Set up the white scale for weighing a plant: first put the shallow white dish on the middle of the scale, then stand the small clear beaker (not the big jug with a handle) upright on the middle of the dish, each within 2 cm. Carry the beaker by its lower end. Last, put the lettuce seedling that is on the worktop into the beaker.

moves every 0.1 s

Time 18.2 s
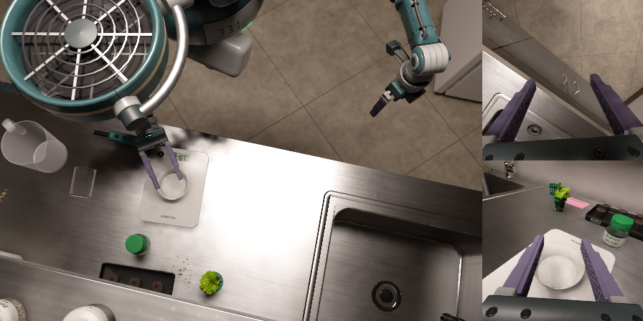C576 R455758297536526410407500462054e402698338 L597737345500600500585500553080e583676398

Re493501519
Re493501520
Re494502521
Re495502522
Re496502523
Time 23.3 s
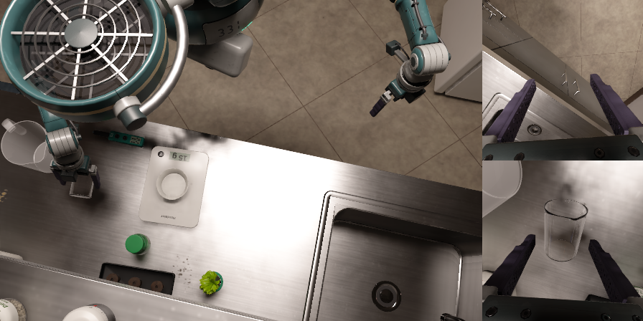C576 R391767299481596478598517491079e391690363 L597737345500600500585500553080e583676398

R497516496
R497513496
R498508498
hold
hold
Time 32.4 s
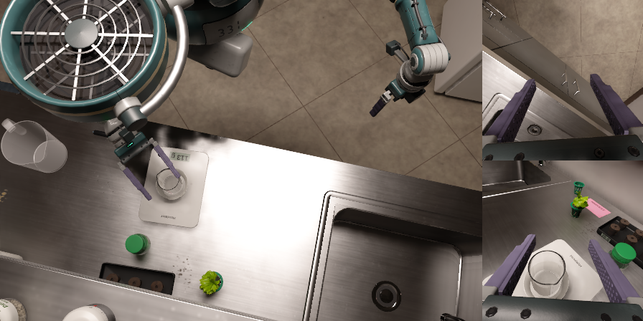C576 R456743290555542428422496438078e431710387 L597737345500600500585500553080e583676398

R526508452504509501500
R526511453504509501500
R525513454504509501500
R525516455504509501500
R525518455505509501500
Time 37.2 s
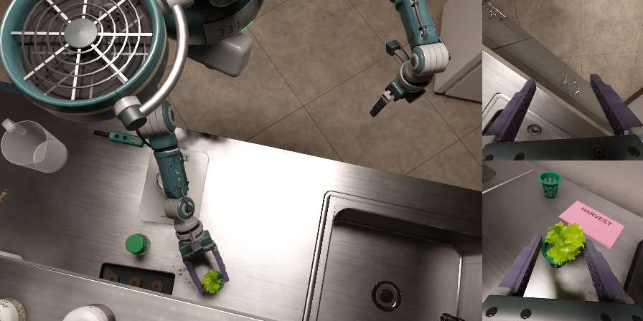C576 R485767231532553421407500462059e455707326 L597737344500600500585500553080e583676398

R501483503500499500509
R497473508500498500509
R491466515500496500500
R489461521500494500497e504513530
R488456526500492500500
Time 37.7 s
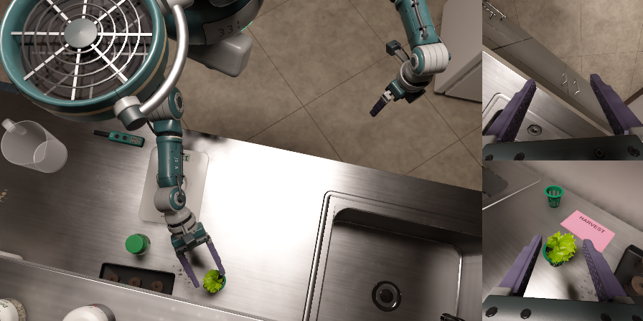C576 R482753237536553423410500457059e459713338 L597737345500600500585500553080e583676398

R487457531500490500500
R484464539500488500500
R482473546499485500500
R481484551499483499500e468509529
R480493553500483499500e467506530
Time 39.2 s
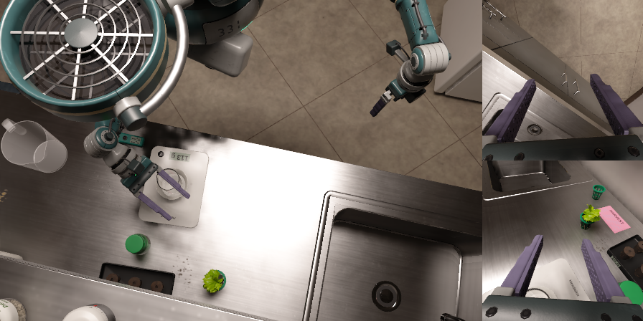C576 R465737279565553446436500423056e430717365 L597737345500600500585500553080e583676398

Re460488502
Re461485500
Re462483497
Re464481494
Re465478491
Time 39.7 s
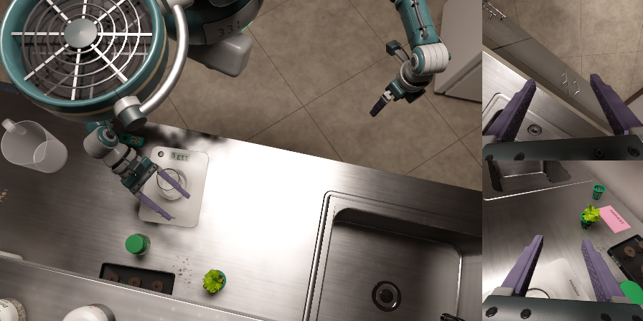C576 R465737279565553446436500423056e411710365 L597737345500600500585500553080e583676398

Re467476489
Re470475486
Re473474484
R500499498499500499523e478476484
R501497493497500496500e487484486
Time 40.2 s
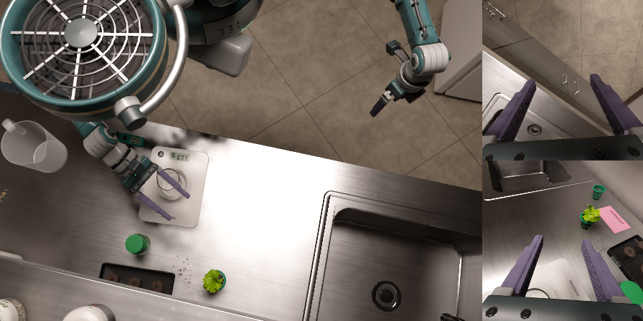C576 R465737279565553446436500423056e396697358 L597737344500600500585500553080e583676398

R502495486494499492500e494491486
R501494478491500490500
R501494469489502488500
R505496462488504487500
R513502461490507488500
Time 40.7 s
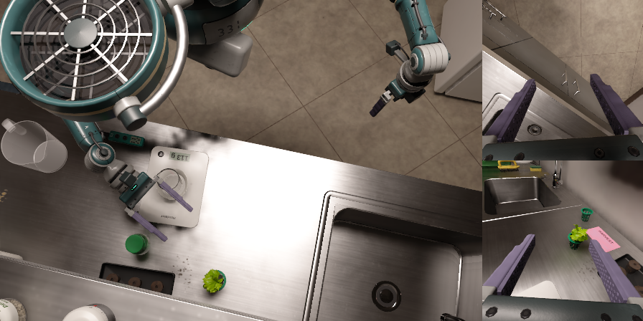C576 R466735266572532438435500424079e402702353 L597737345500600500585500553080e583676398

R520512462494512493500
R521519469499514499500
R515516480501512502500
R515505489500508500500e490486473
R510505494501507500500e480473462
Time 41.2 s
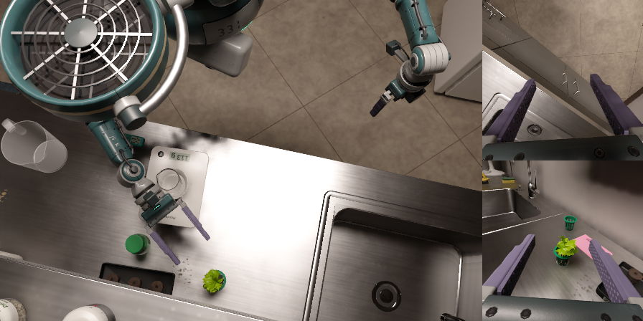C576 R474740253561525425422501437079e412708344 L597737345500600500585500553080e583676398

R503511495503507502500
R499514494504509504500
R506516494506512504500
R510518493507516504500
R512520493509518504500
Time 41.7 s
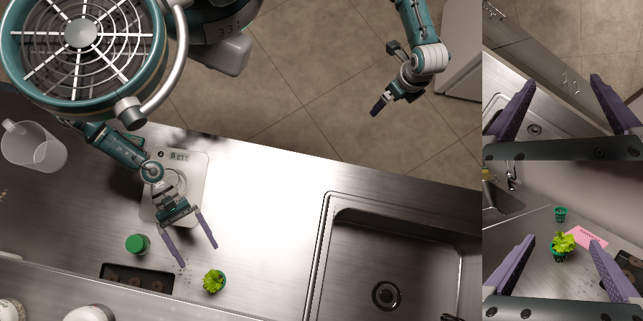C576 R478747249544533416411501454079e413702330 L597737344500600500585500553080e583676398

R512520495509518503500
R512519495509519503500
R511518496509518503500
R510516497509517502500
R508514498508515502500
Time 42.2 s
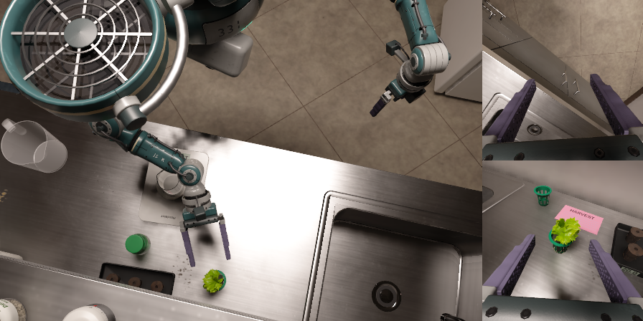C576 R484756246514548413401501484079e431708327 L597737344500600500585500553080e583676398

R507511499506511501500
R505507499503508501500
hold
hold
hold
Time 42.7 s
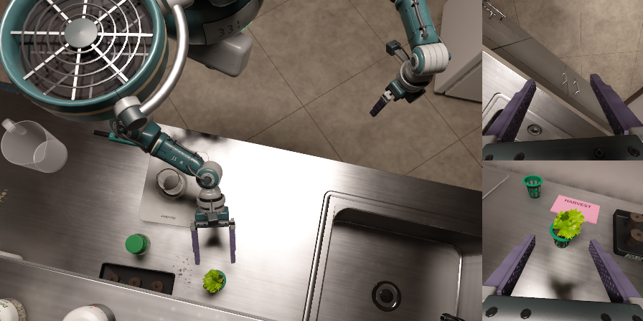C576 R486759246503553415400500496079e440709326 L597737345500600500585500553080e583676398

R500505490501500500500
R500511480
R500514474500500500500
R501514477
R501513481
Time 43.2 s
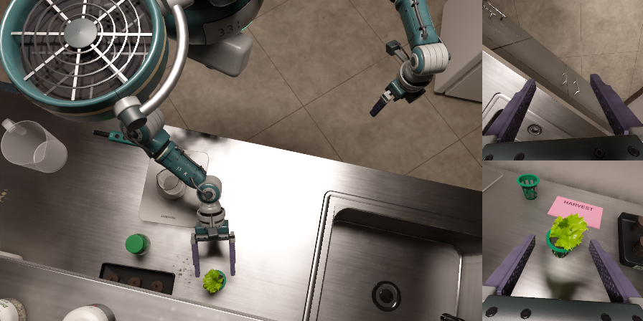C576 R486764237503553415400500497079e449706322 L597737345500600500585500553080e583676398

R501511485
R500507492
hold
hold
hold
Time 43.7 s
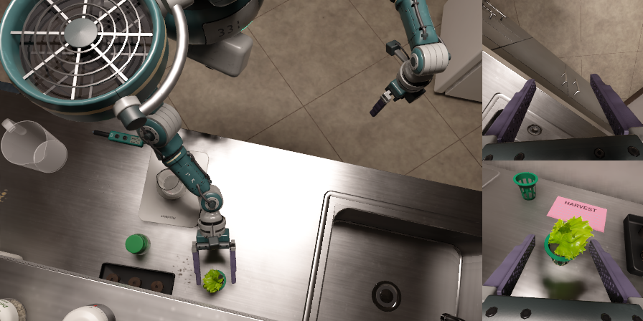C576 R486767233503553415400500496079e458702320 L597737345500600500585500553080e583676398

R499500499500500500497
hold
hold
hold
R500500500500500500497
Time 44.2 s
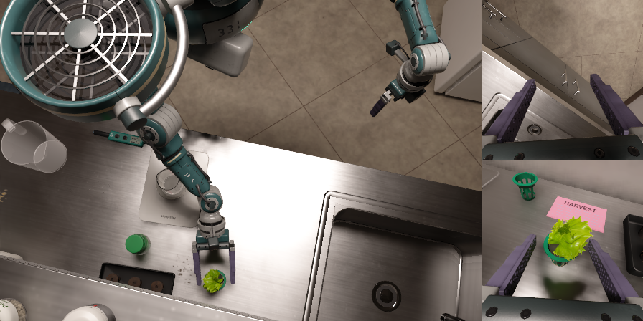C576 R486767233503553415400500496074e458702320 L597737344500600500585500553080e583676398

hold
R500500500500500500497
hold
R500500500500500500497
hold
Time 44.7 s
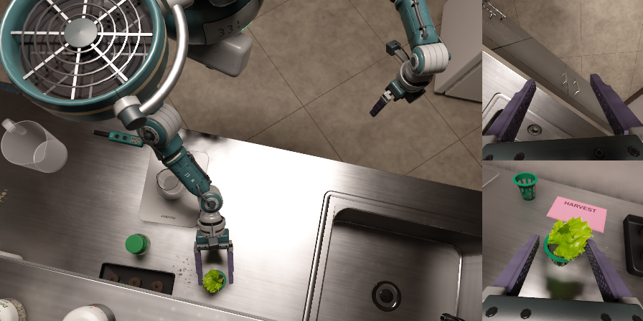C576 R486767233503553415400500496067e458702320 L597737344500600500585500553080e583676398

R500500500500500500497
hold
R500500500500500500497
hold
R500500500500500500497
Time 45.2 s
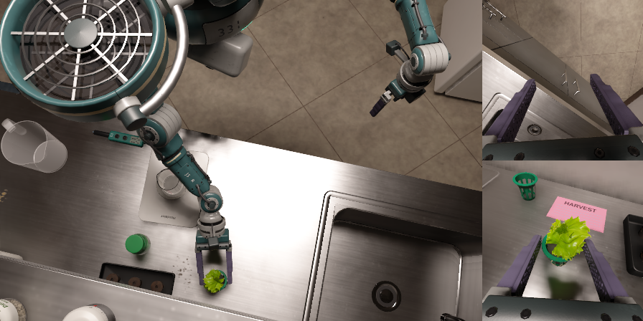C576 R486767233503553415400500496061e458702320 L597737344500600500585500553080e583676398

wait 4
R500500500500500500497
R500500500500500500496
R500500500500500500509
R500500500500500500497
R500499500500500500496
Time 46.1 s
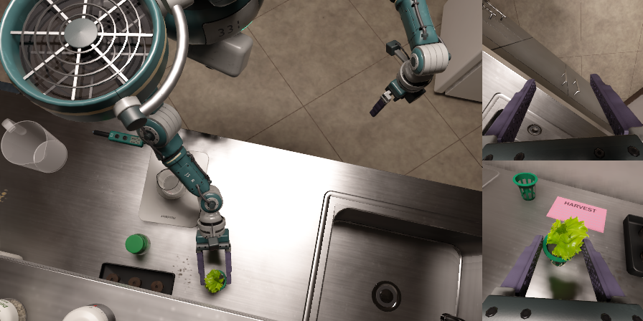C576 R486767233503553415400500496056e458702320 L597737344500600500585500553080e583676398

R500494500500500500509
R500489500
R500487500
R500488500500500500497
hold
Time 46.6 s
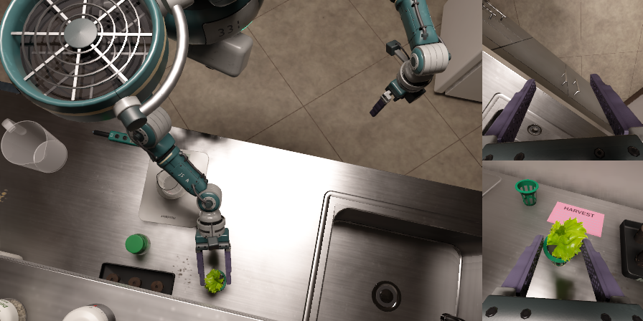C576 R486762233503553415400500496055e451704320 L597737345500600500585500553080e583676398

R500497500
R500500500500500500509
R499500500500500500509
hold
R500500500500500500497
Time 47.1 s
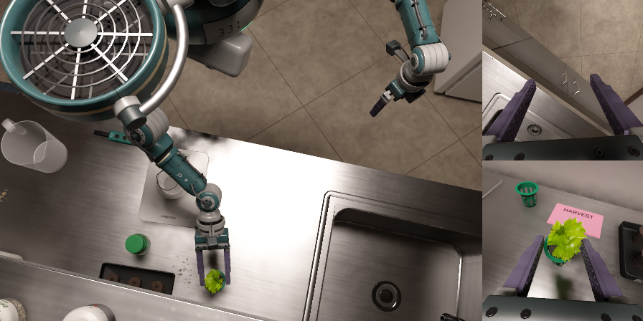C576 R486762233503553415400500496053e451704320 L597737345500600500585500553080e583676398

R500500500500500500496
R501500500500500500509
R500500500500500500509
hold
hold
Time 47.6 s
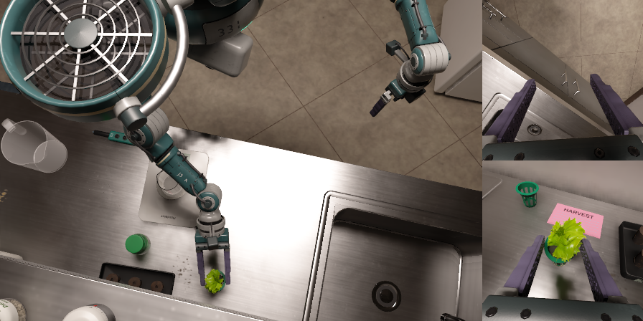C576 R486762233503553415400500496052e451704320 L597737345500600500585500553080e583676398

R498489502500499500500
R497477506500497500500
R494468512500493500500
R492466518500490500500
R489464524499486500500
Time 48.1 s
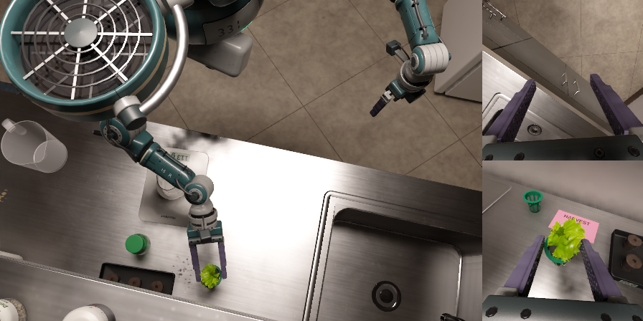C576 R484751238510553416401500488052e435705321 L597737345500600500585500553080e583676398

R487465529499483500500
R485471533500481500500
R484479535500480500500
R484487536500480500500
R484493536500480500500
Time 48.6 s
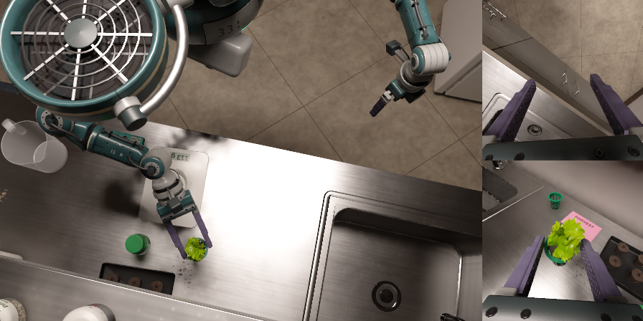C576 R476738254536553423410499457052e406692324 L597737345500600500585500553080e583676398

R484497537500480499500
R483499536500480499500
R484501534500481500500
R486501530500483500500e489463499
R488502527500486501500e499461488
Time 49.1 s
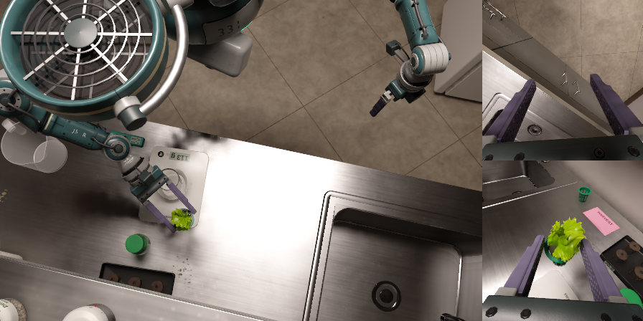C576 R468737272559552439428499430052e393671327 L597737345500600500585500553080e583676398

R488503528500486501500
R487501532501483500500
R486501536501481499500
R484500538501480499500
R484501536501482499500
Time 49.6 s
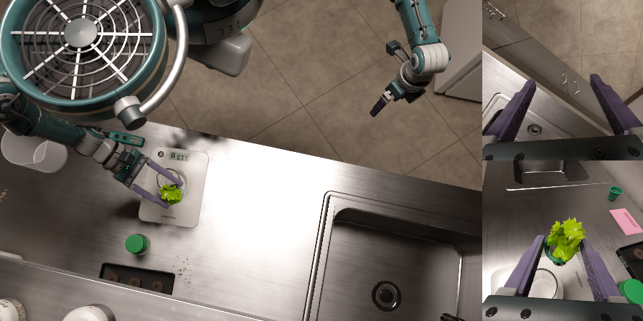C576 R461738289574553459452499412052e399654318 L597737345500600500585500553080e583676398

R486501530501484500500
R490501523500488500500
R493500515500492500500
R496500508
Re497501503
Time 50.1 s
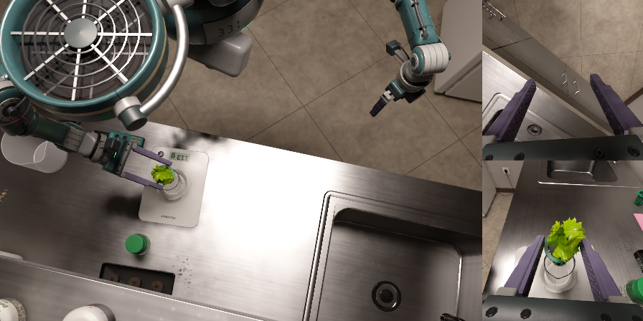C576 R456738299580553474469500405052e401651316 L597737345500600500585500553080e583676398

R500500500500499500500
hold
R500500500
R500501500
R500509500
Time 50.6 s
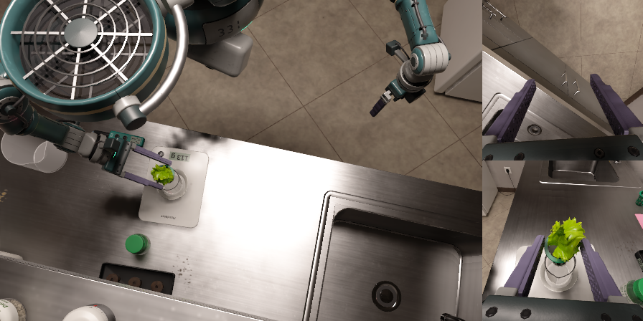C576 R456738299581553475470500405052e400651317 L597737344500600500585500553080e583676398

R500518499
R500523499
R499522499
R499518499
R499513499
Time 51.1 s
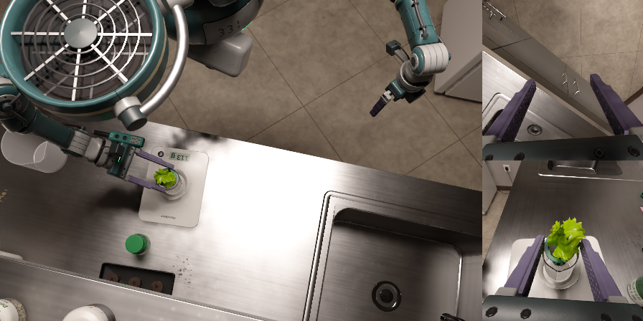C576 R456748299581553475470500405052e394663324 L597737345500600500585500553080e583676398

R499508500
hold
hold
hold
R501500500500500500528
hold
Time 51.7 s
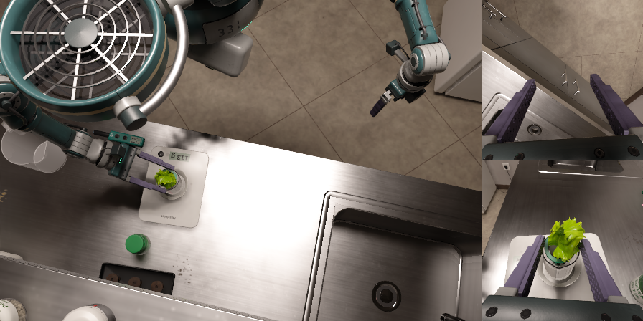C576 R456750299581553474470500405052e393666326 L597737344500600500585500553080e583676398

hold
hold
hold
hold
hold
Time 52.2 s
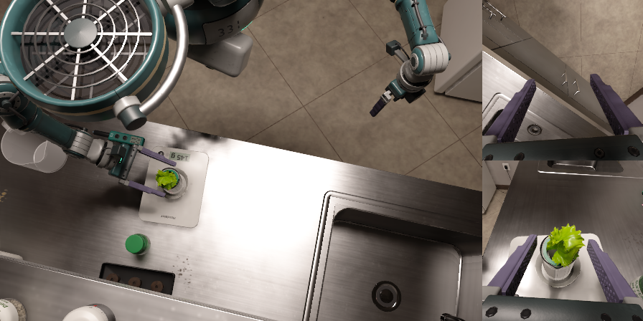C576 R456750299581553474470500405078e393666326 L597737345500600500585500553080e583676398

hold
hold
hold
hold
hold
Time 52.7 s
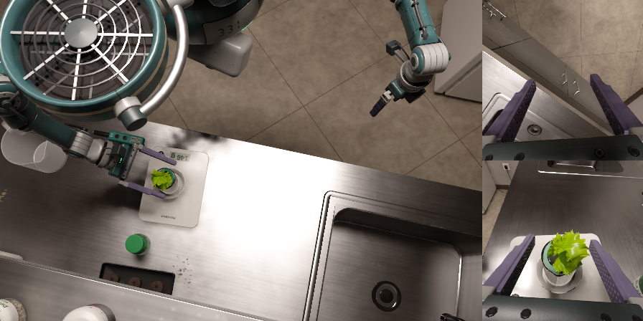C576 R456750299581553474470500405080e393666326 L597737345500600500585500553080e583676398

hold
hold
hold
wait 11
Re501499498
hold
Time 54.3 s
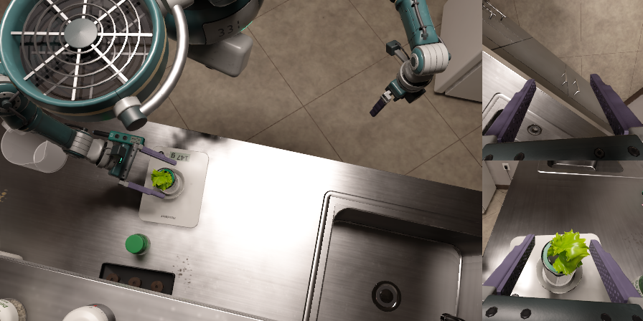C576 R456750299581553474470500405080e393666326 L597737345500600500585500553080e583676398

hold
hold
R494495502e502494497
R486489504e493488509 Le500498500
R476480507e485482520
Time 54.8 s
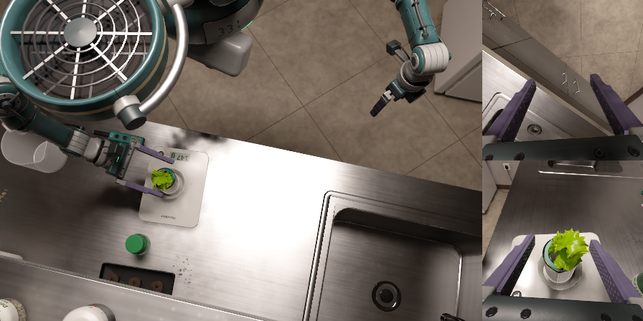C576 R454748299581554475470500405080e393663325 L597736344500600500585500553080e583675398

R467469510e480474533
R455457514
R446447517
R445447520
R451452521e477464559
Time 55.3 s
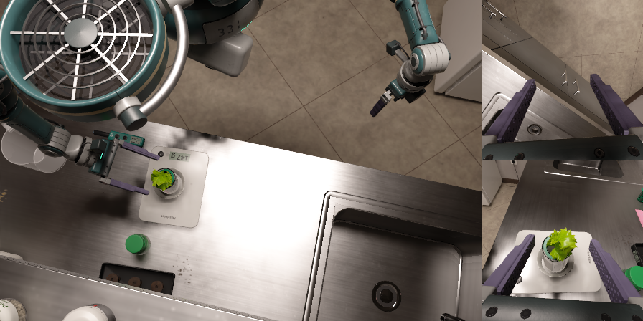C576 R445738300580556478476497403080e391652329 L597736344500600500585500553080e583676398

R466466519e482478550
R486484512e491492528
Re498500506
hold
hold
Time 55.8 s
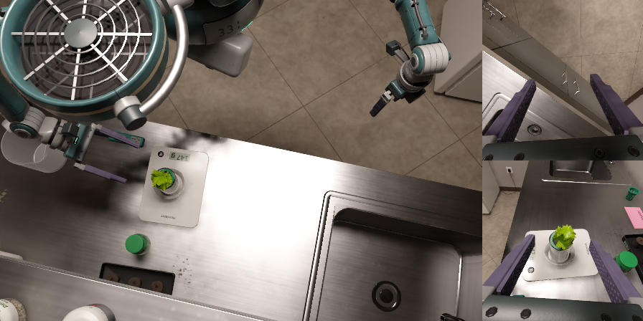C576 R437729305581553474469500405080e386646342 L597737344500600500585500553080e583676398

hold
hold
hold
hold
hold
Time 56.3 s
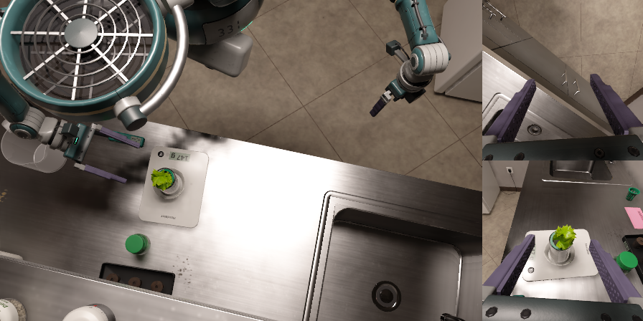C576 R437729305581553474470500405080e386646342 L597737344500600500585500553080e583676398

hold
hold
hold
hold
hold
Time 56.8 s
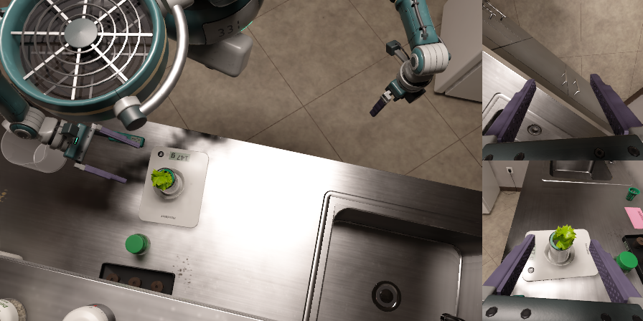C576 R437729305581553474470500405080e386646342 L597737344500600500585500553080e583676398

done
